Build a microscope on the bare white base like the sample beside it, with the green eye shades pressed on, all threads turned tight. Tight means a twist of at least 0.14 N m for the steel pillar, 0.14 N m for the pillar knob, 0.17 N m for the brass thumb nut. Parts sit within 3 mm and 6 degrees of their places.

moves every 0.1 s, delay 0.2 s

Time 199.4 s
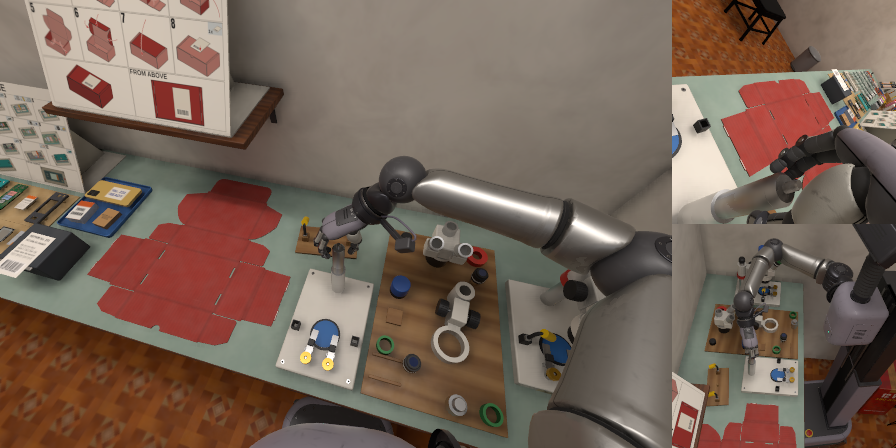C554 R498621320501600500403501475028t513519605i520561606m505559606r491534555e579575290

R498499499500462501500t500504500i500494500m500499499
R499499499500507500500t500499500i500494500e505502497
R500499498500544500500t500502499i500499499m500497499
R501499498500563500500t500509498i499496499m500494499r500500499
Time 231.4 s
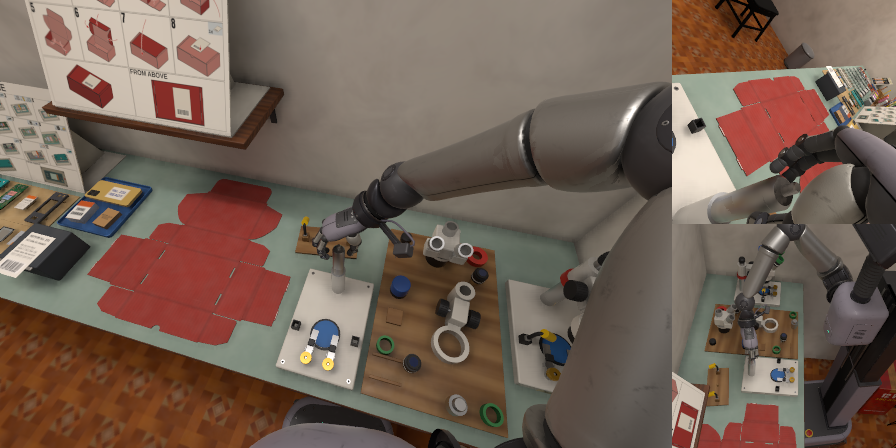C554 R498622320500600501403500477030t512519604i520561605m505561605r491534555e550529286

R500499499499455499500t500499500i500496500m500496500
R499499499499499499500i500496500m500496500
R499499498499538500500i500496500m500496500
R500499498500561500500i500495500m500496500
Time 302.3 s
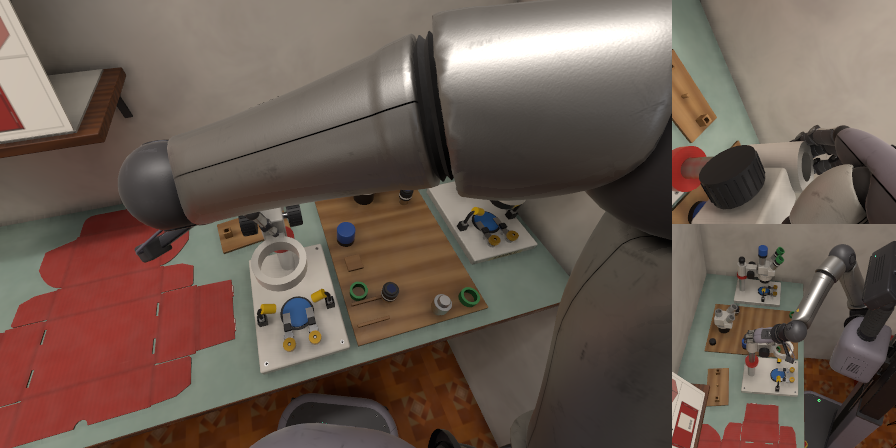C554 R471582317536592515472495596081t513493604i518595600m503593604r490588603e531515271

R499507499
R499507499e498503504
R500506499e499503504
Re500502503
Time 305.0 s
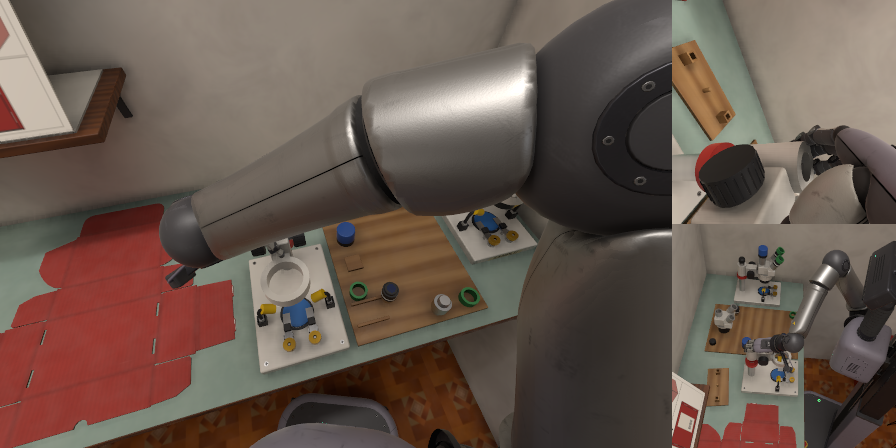C554 R471597317537592516471495596081t514493604i517595599m503593604r490588603e526518275

R499499499e501502503
R499503499e499504504
R499509499t493523501r503493501
R499514499
R499517499
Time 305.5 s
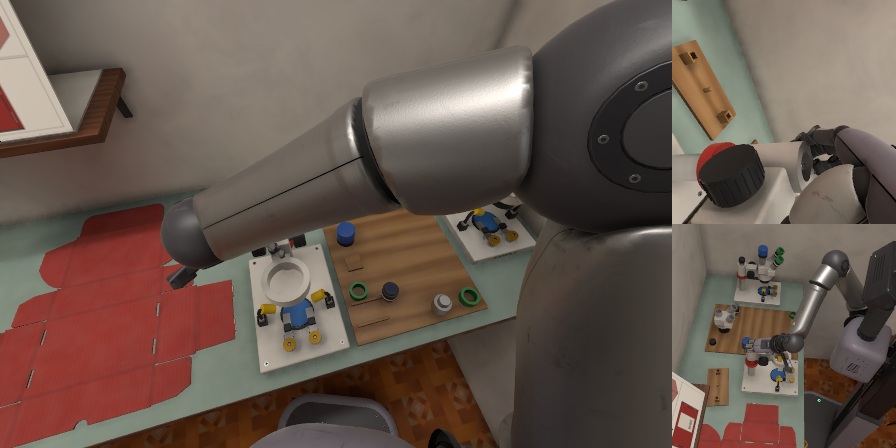C554 R471598317537592516471495596081t514493604i517595599m503593604r490587603e526519276

R499515499
R499511499
hold
hold
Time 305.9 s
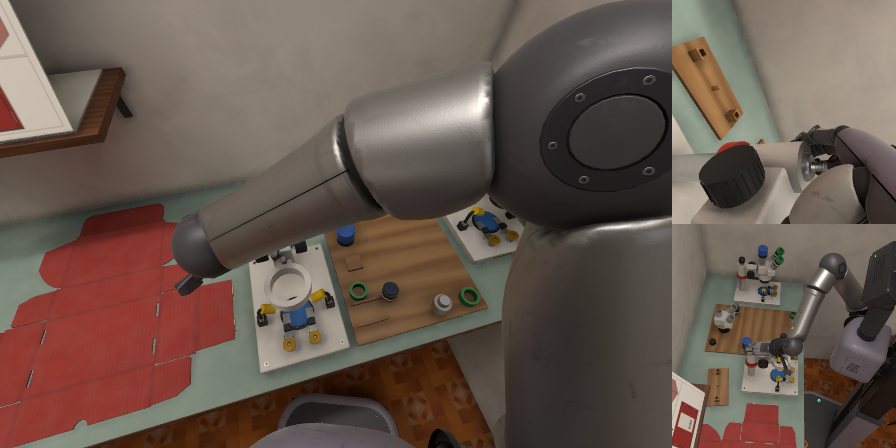C554 R471603317537592516471495596081t513493604i517595599m503593604r490587603e523520277

hold
R500500499t495518501i497490503m503481502r502495501
Rt498506501i498497501m501494501r501498500
Rt500499500i500501500m500501500r500501500
Rt500498500i499502499m500502499r500502500
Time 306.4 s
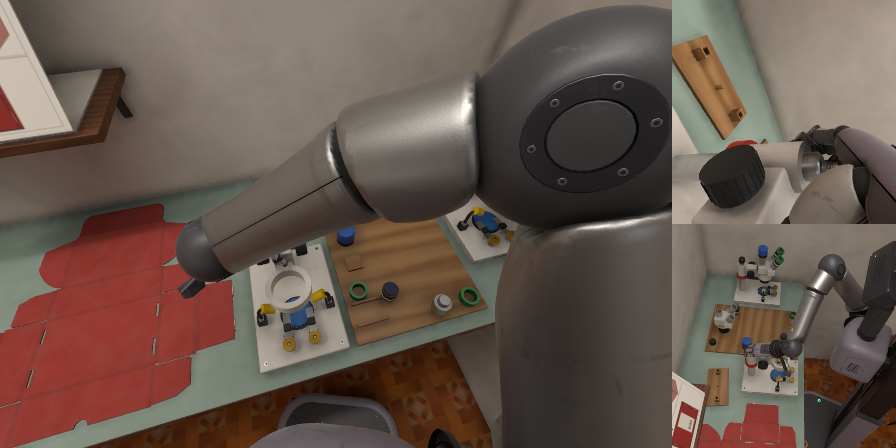C554 R471605317536592516471495596081t513492604i518596599m503595604r489588602e523521277

Rt500497500i499503498m501502499r501503499
Rt500498500i499504497m501503498r501503498
Rt500490494i499511492m501506495r501506496
Rt498490494i500510493m501505495r501508495
Rt499492494i500506496m500501498r500508495
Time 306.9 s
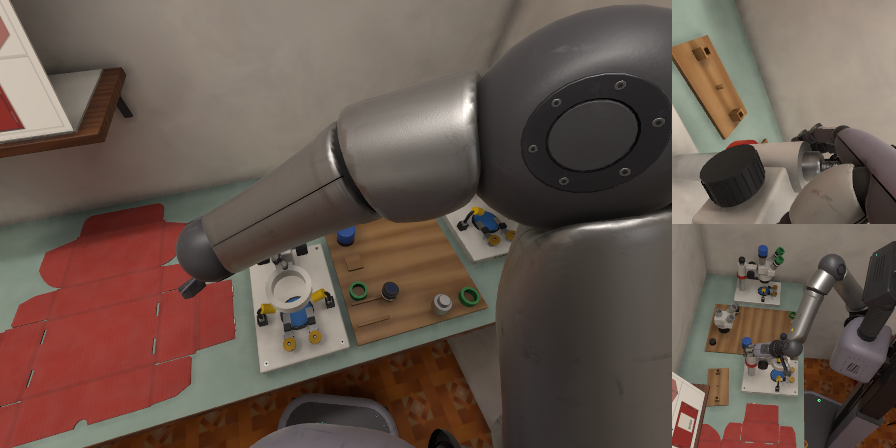C554 R471605317536592516471495596081t514487602i518600596m503598602r490592601e523521277

Rt499498498i500499501m500498500r500504498
Rt501502501i500496504m500497502
Rt502502502i500494505
Ri500494505
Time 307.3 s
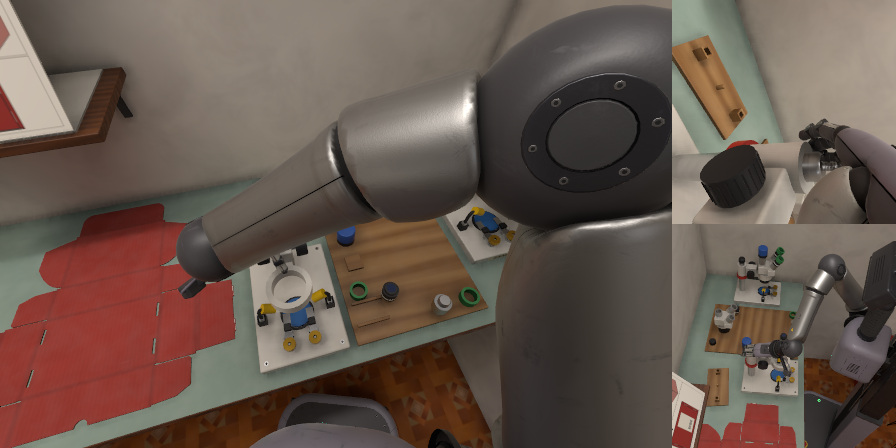C554 R471605317537592516471495596081t512479597i517607592m503600599r490600596e523521277

Ri500493505
Rt499501500
hold
hold
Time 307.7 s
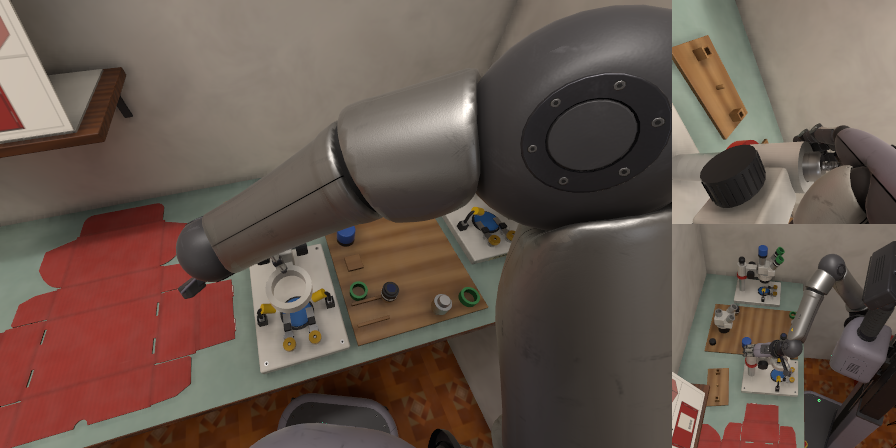C554 R471605317537592516471495596081t514480599i517600598m503599600r490600597e523521277

R500499500
R500497500
R500486499i500498501
R500475499e511493495
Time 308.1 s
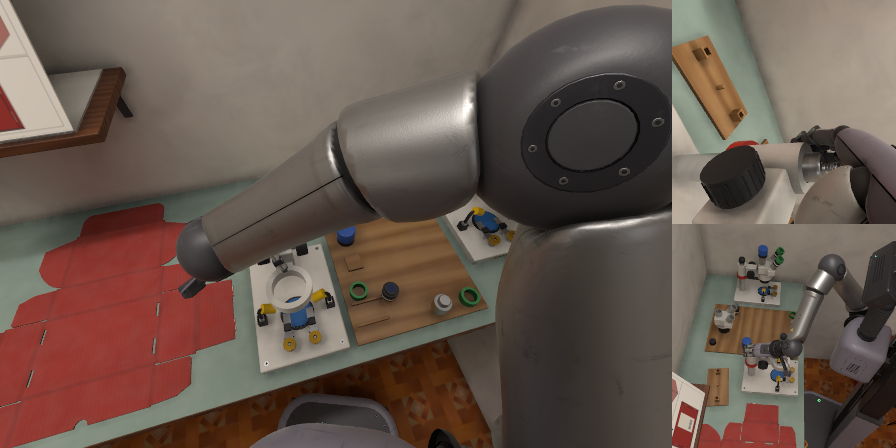C554 R471605317537592516471495596081t513481598i518599599m503598600r490600597e523521277

R500465499e514491493
R500464499e515491492
R500473499i500501500
hold
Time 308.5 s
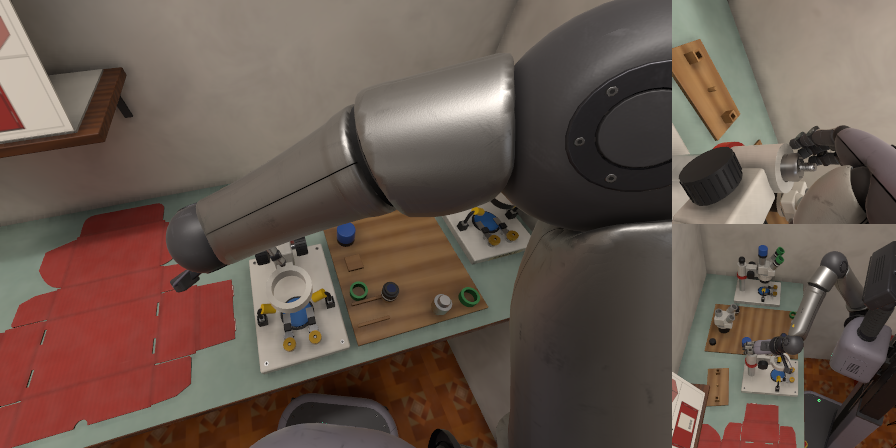C554 R471596317536592516471495596081t513481598i518597600m503598600r490600597e527518275

hold
hold
hold
hold
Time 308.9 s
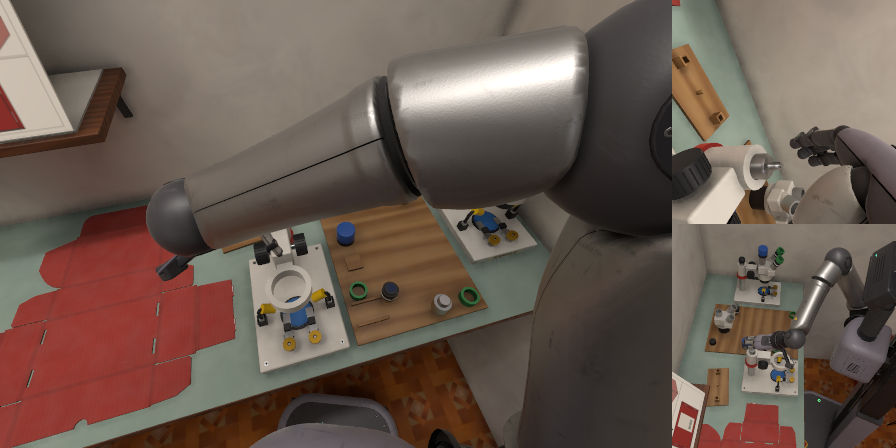C554 R471591317537592516471495596081t513481598i518598599m503598600r490600597e529517274

Rt500500501i500499501r499498501
Rt500503502i501496502m501497501r499484503
Rt500506504i502493504m501494503r500448493
Rt500508504i502492504m502492504r502438469
Rm501494504r502455459
Rr502482468
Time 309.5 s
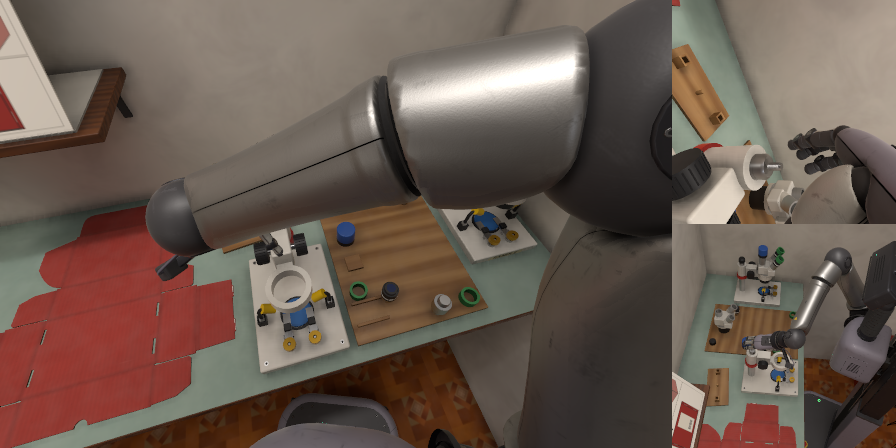C554 R471591317537592516471495596081t513484601i519594602m504595602r489565598e529517274

hold
Rr501499494
R500498501t500504501i500496501m500495500r500500496
R502492505500501501500t500512501i500488501m500488500
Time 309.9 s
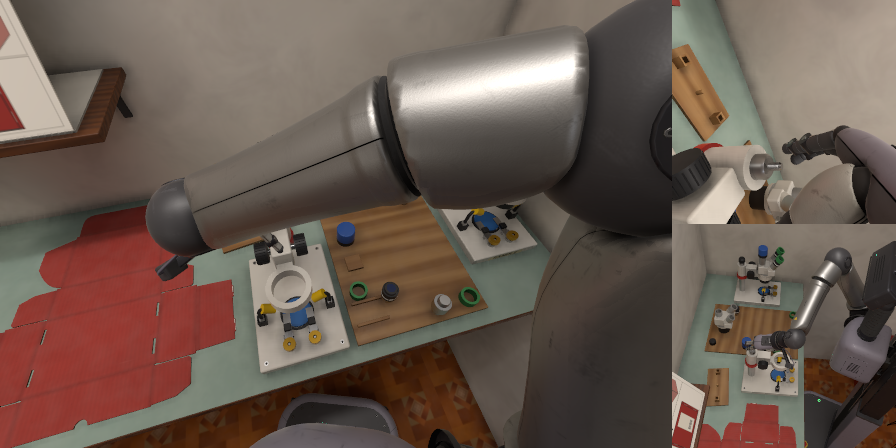C554 R471591317537592516471495596081t513489603i520589604m505590605r492533559e529517274

R504486511499503502500t500511501i500487501
R508489523498505504500t500513500i500488500m500488500
R512497536498506505500t500512500i500490500m500488500e513510514
R516508548498507507500t500505500i500499500m500498500r500500499e513516521
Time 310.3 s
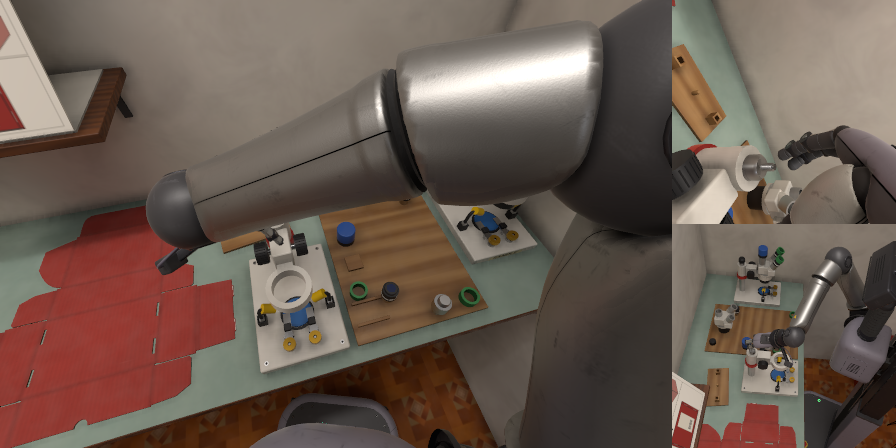C554 R472589319536592515473495596066t513500604i520577606m505579605r491534556e531517274

R518517554498508508500t500516499i500492500m500492499r500500498e511521525
R519524556497509508500t500503500i500499500m500498500r500500499e509524526
R519528555498509508500t501514499i500493500m500492499r500500499e507526527
R518531554498509509500t500496500i500500499m500499500r500500501e505529526
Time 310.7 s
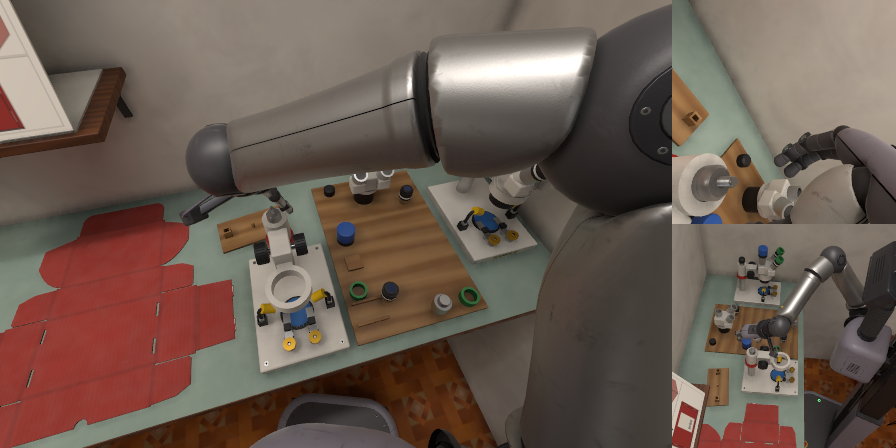C554 R477591335529595509482496598045t513513604i520569606m505570605r491534555e535523282

R518532553499509509500e504531525
R518534552499509509500i500502500e503534524
R517535550499509509500e501536524
R517537549500509509500e500539523
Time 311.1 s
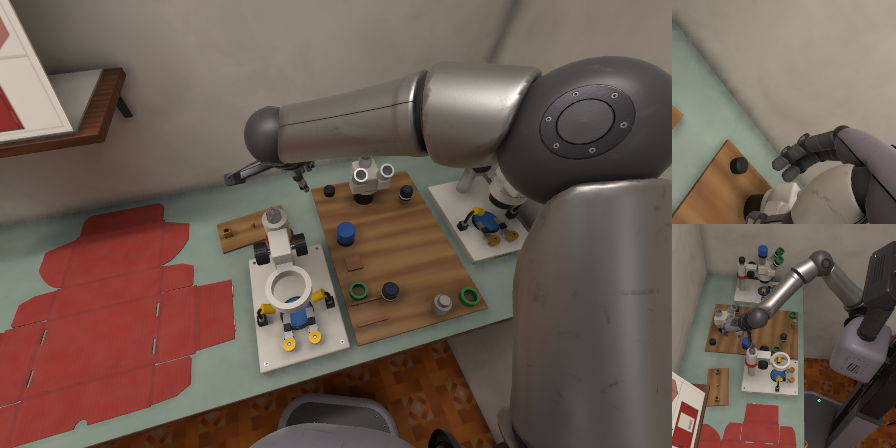C554 R483602353520598503493498600042t513513604i520568605m505568605r491534555e536534291

R517540547500509508500
R516543544500509508500
R514545540500508508500
R510543531501507508500
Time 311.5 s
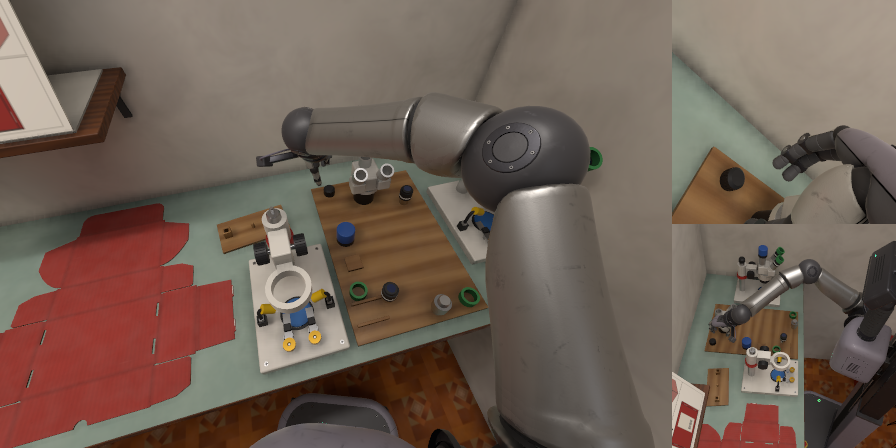C554 R488615370510600500504499600045t513510604i520569605m505568605r491534555e535548298

R507538520501506507500
R503524510
hold
hold
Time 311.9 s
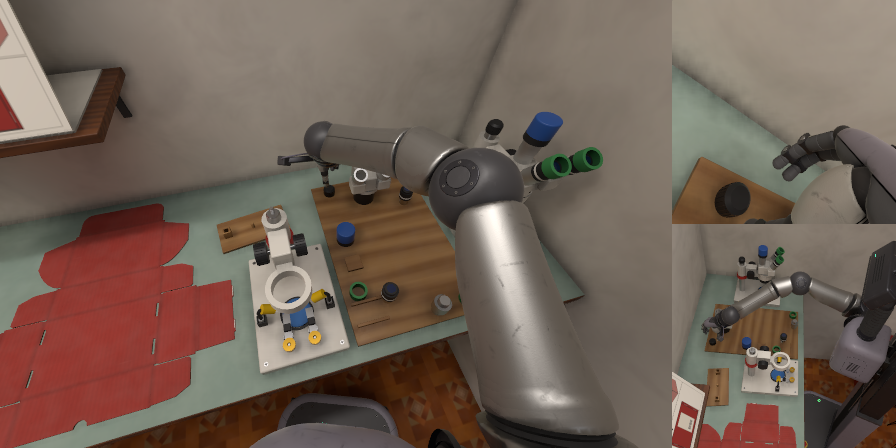C554 R491628380502600500511500599045t513510604i520569605m505568605r491534555e533558301

R500500499500501500500
hold
hold
R499513499
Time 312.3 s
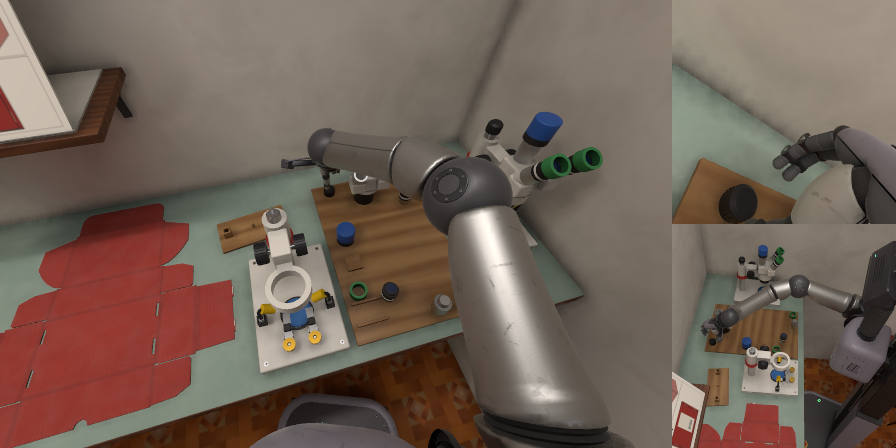C554 R492632381500600500513500599045t513510604i520569605m505568605r491534555e533561302

R498526500
R499531500e496523503
R499525500
R500514499
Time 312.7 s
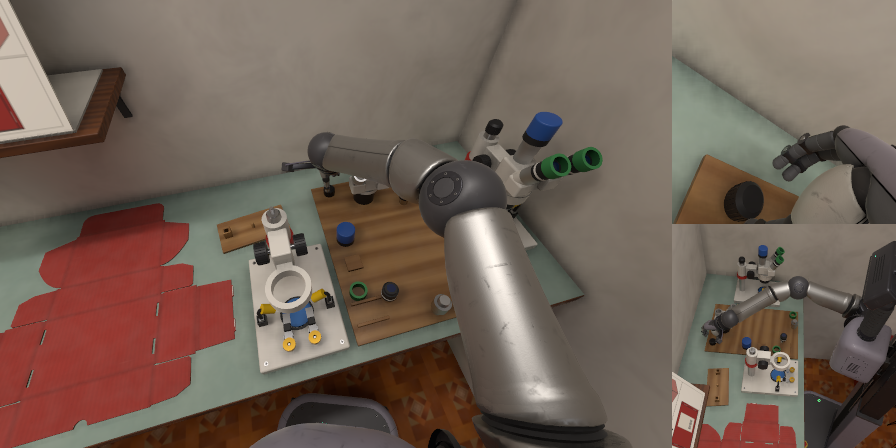C554 R491637381500600500513500599045t513510604i520569605m505568605r491534555e531565303

hold
hold
Rt500505500i500496500m500496500
Rt500506500i500495500m500495500
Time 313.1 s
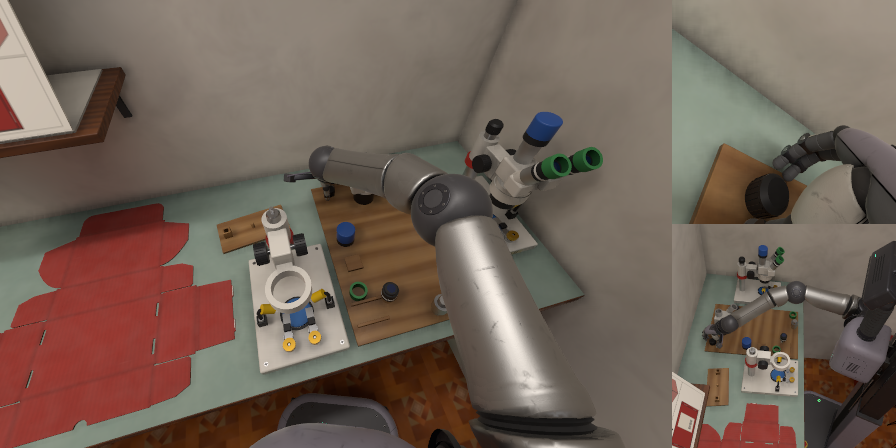C554 R491642381500600500514500599045t513510604i520569605m505568605r491534555e531568303

Ri500495500
Rt500504500i500495500m500495500
Rt500504500i500495500m500495500
Ri500494500
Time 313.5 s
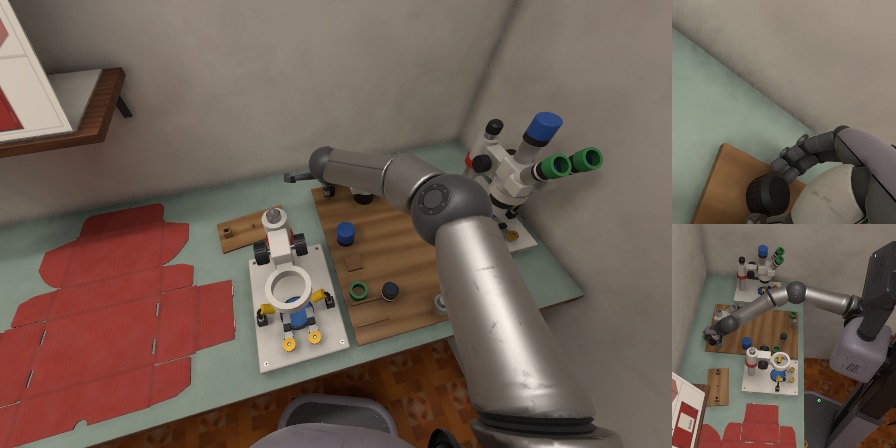C554 R491642381500600500514500599035t513516604i520564606m505563605r491534555e531568303

Rt500503500i500494500m500496500
Rt500504500i500494500m500496500
Rt500501500i500496500m500496500
Rt500499500i500500499m500498500
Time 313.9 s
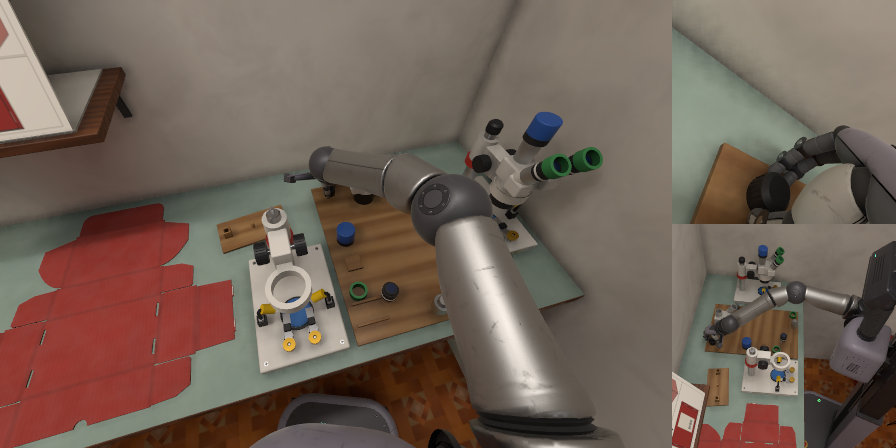C554 R491642381500600500514500599027t513519604i520557606m505558605r491534555e531568303

Rt500507499i500496499m500498499r500500499
Rt501514497i499493498m500496498r500500498
Rt502519495i499491498m500494497r500500497
Rm500493497
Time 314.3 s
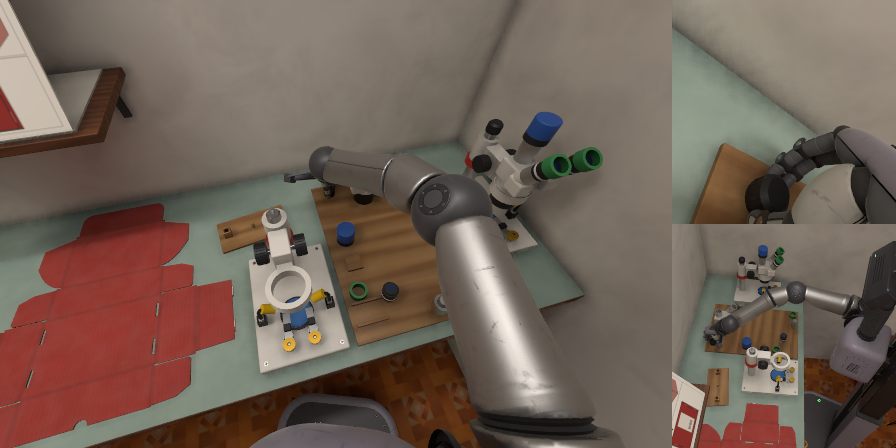C554 R491642381500600500514500599025t513519605i520556605m505556605r491534555e531568303

Ri499490497m500492497r500500498
Rr500500498
Rt501514497i498491498m500493498r500500498
Rt501511497i498493498m500495498r500500498
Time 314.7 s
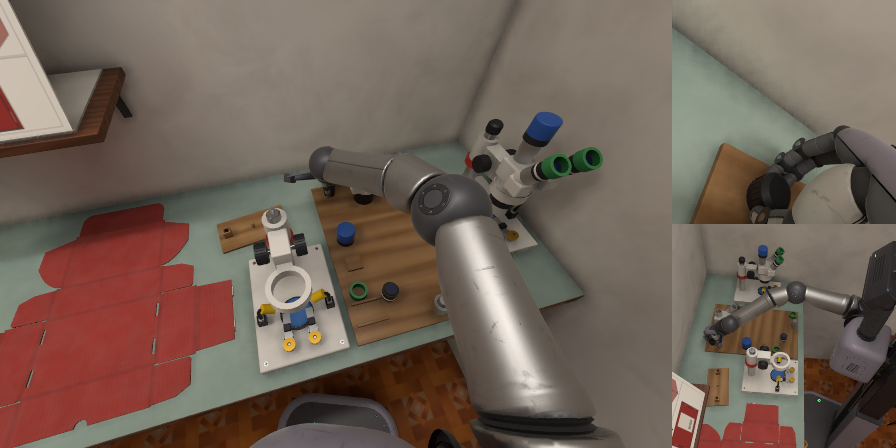C554 R491642381500600500514500599023t513521604i521555605m505556605r491534552e531568303

Rr500500498
R499493499500498500500r500501498
R498482499500496500500t502513497m500495499r500501498
R494472499501491500500
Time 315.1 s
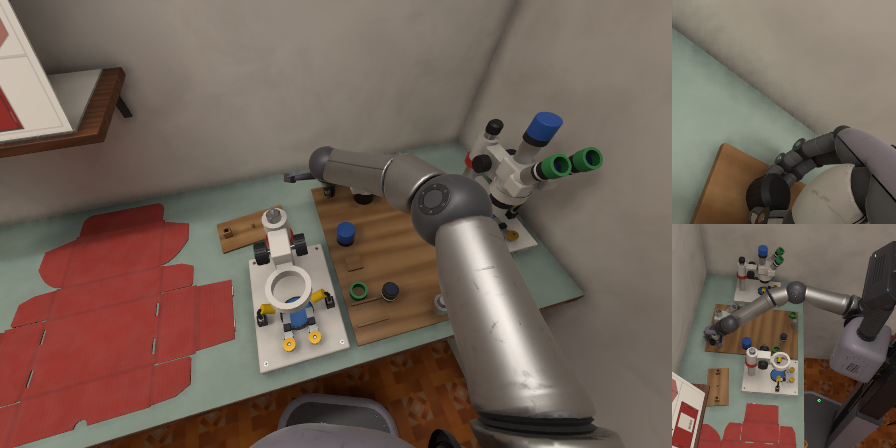C554 R491642381500600500513500599023t513520604i520555605m505556604r491534550e531568303

R488468497501485500500
R482467496500479500500r500501499
R477469494500476500500
R475470493500475500500
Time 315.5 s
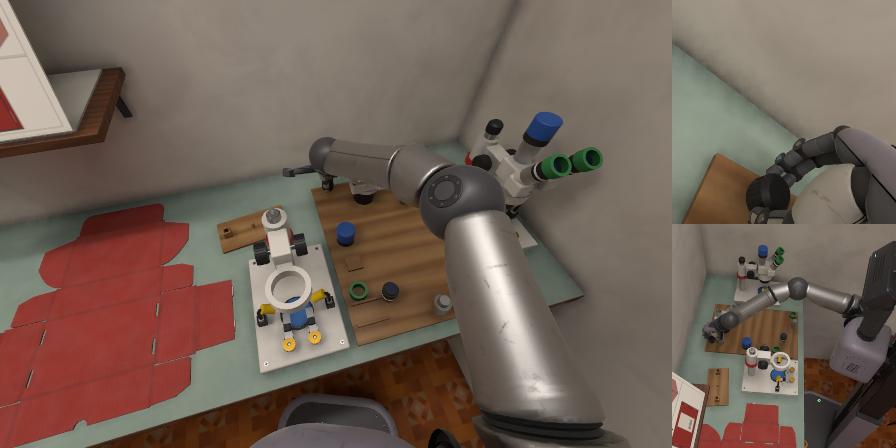C554 R489634381500600500501500600023t513520604i520555605m505556605r491535548e534562302

R474471492500475500500t501514497i499492498r500501499
R474471491500475500500m500494498
R474471490500475500500
R475471488500475500500
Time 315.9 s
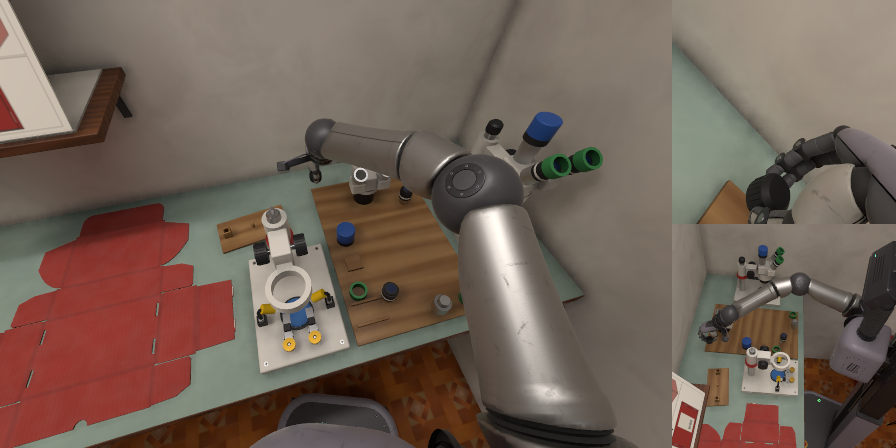C554 R481624379500600500472500596023t513520604i520555605m505556605r491536547e535559302

R475471487500475500500e503503500
R476471486500475501500
R477472485500475501500
R479472483500475500500
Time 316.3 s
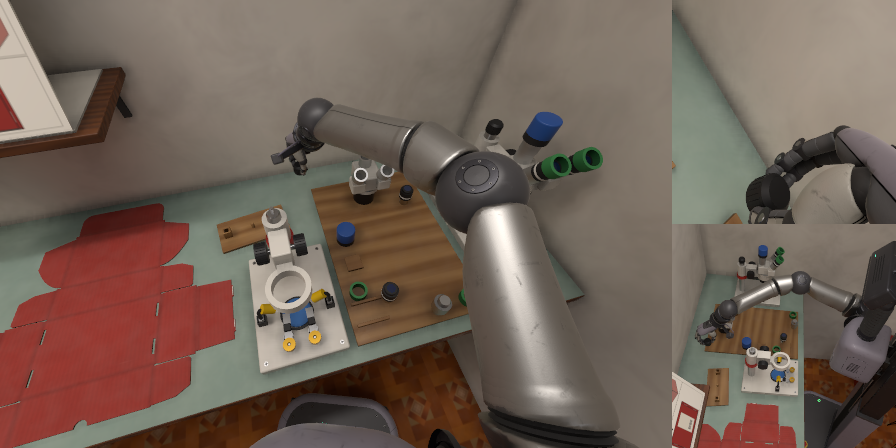C554 R473615375500600500449500586023t513520604i520555605m505556605r491536547e536559302

R479471481500475500500
R480471480500475500500
R482471479500475500500
R484471478500475500500
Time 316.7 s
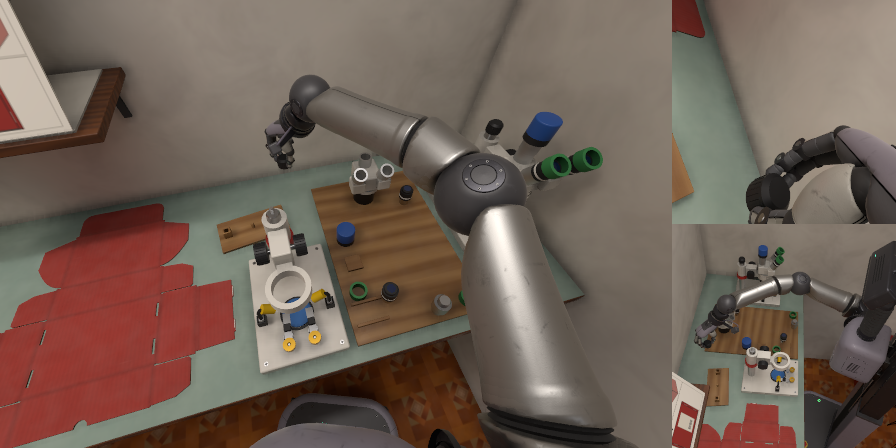C554 R465605369500600500424500565023t513520604i520555605m505556605r491536547e535559302

R486471476500476500500
R488472474500476500500
R491472473500475500500
R493473471500475500500
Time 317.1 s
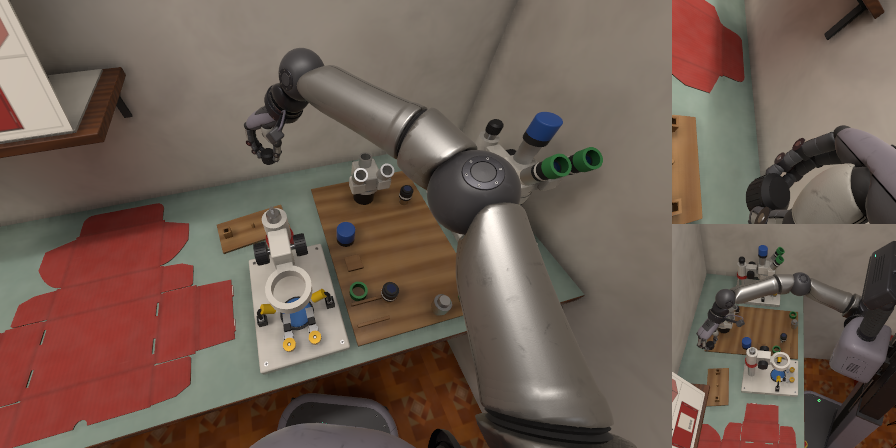C554 R460595362500600500408500540023t513520604i520555605m505556605r491536547e533557301

R496474470500475500500
R499475469500475500500e502496499
R502476468500475500500e505497499
R504478467500475500500
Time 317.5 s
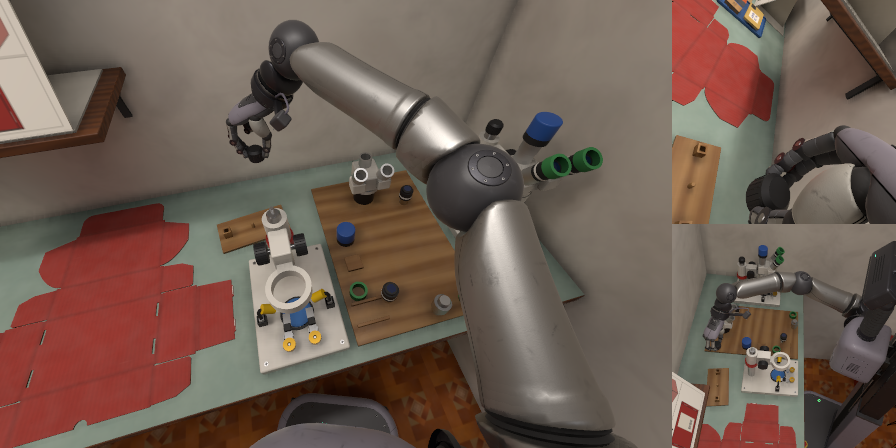C554 R458586352500600500401500512023t513520604i520555605m505556605r491536547e533555300

R507481467500476500500t502514497
R510484466500476500500t502515496m500493497
R513487465499475500500t503516496i498491498
R515492465499475500500t502517495
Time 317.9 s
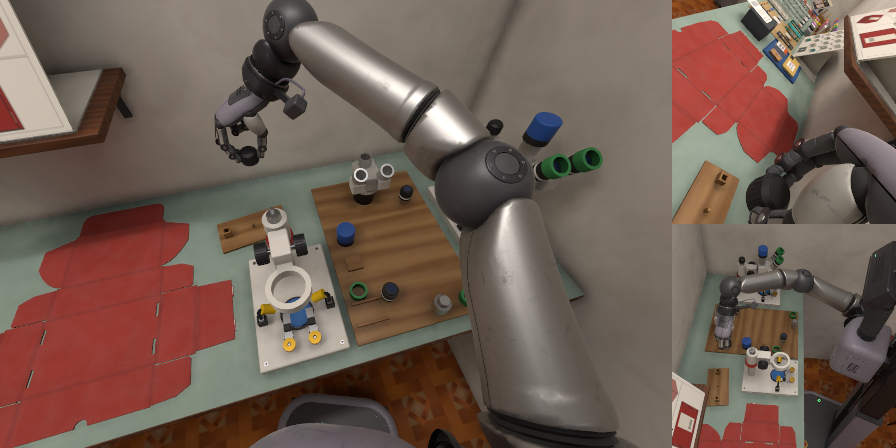C554 R460579342500600501402500483023t513520604i520555605m505556605r491536547e536553300

R517499466500475500500i498490497
R517508469500475500500i499490497e517512502
R516517474500476499500
R512522482499478499500
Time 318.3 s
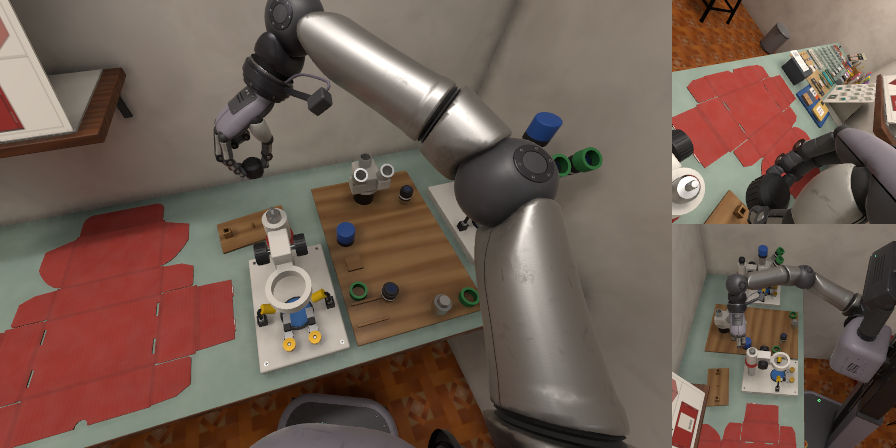C554 R465577330500600501411500455023t514520604i520555606m505556605r491536547e542554300

R507522489499482500500
R503517494499488500500
R501509497500493500500
hold
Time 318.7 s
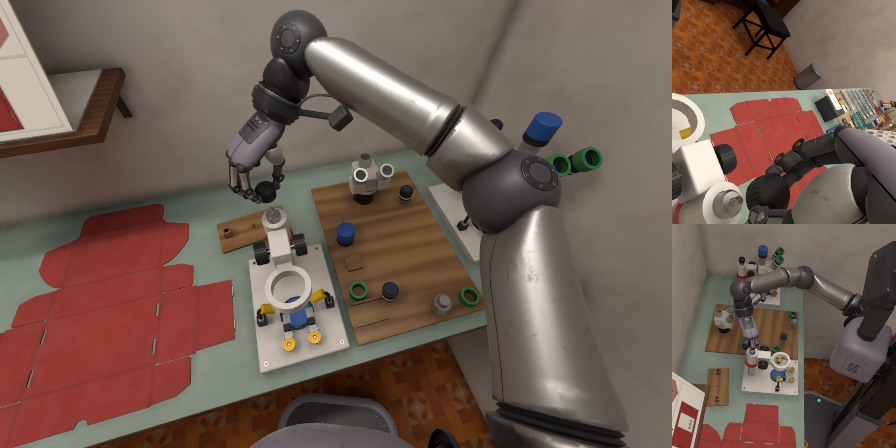C554 R469584324500600500425500434023t514520604i520555606m505556605r491536547e543559301

hold
hold
R499501500499500499500
R499502500498500499500
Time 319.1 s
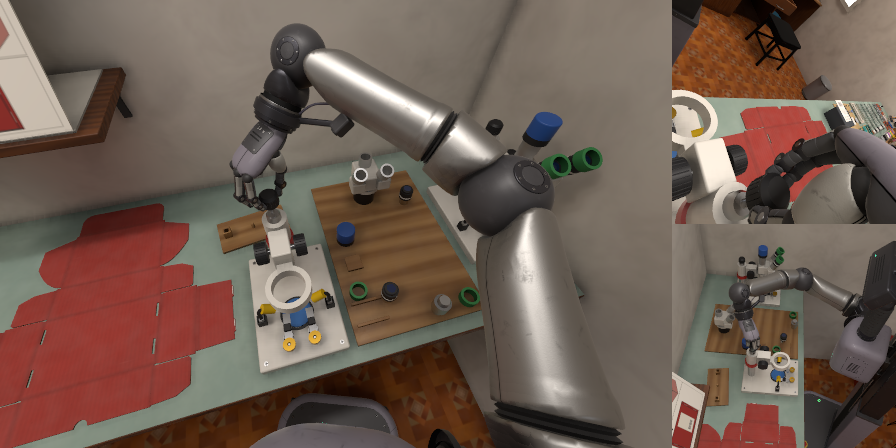C554 R469586324500600500428500431023t514520604i520555606m505556605r491536547e543560302

R499504500
R499505500
R499507500
R499507499
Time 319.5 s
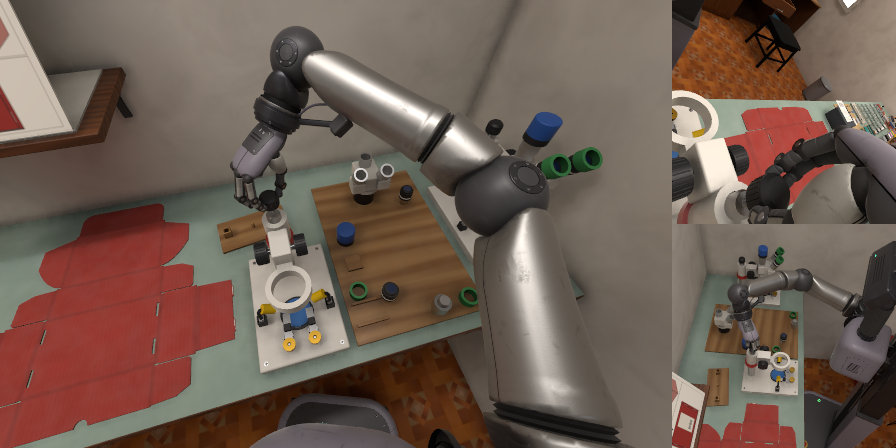C554 R469587324501600498428499431023t514520604i520555606m505556605r491536547e542560302

R499507499
R500506499
R500504499
hold
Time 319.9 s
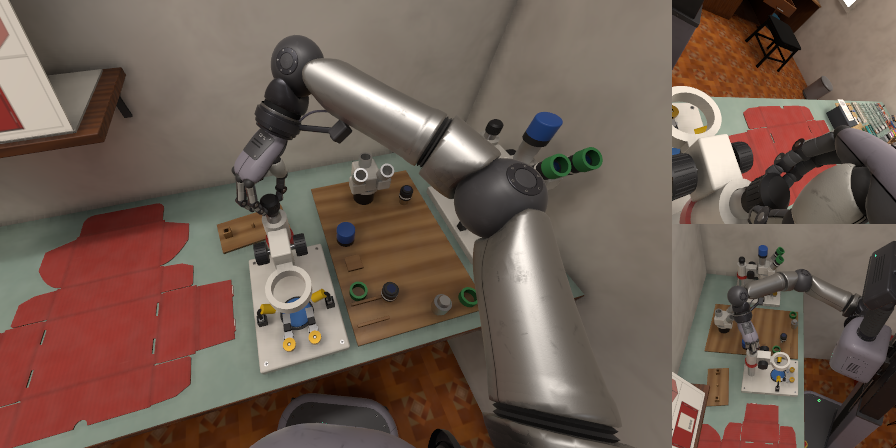C554 R469589324501600498428499431023t514520604i520555606m505556605r491536547e542561302

hold
R499500499
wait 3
R499501499
R499502499
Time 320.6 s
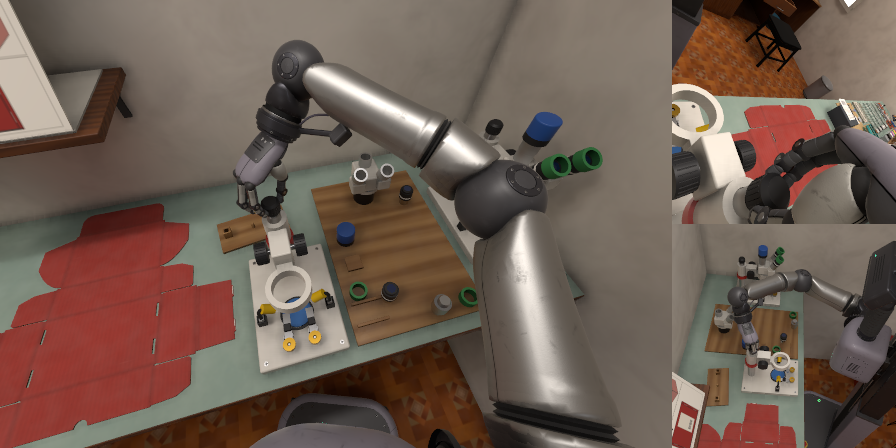C554 R469590324501600498427499431023t514520604i520555606m505556605r491536547e542562302

R500504499
R500504499500504500500
R500503500500523500500e523500497
R500501500500545499500
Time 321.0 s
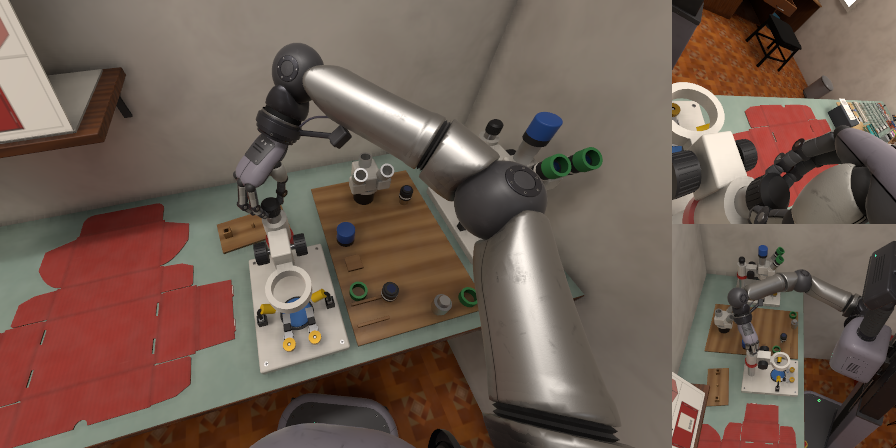C554 R469591324500600498427499432023t513520604i520555606m505556605r491536547e543562302

R500501500500561499500e549487487
R500501500500568500500
R500501500500569501500
R500501500500568502500
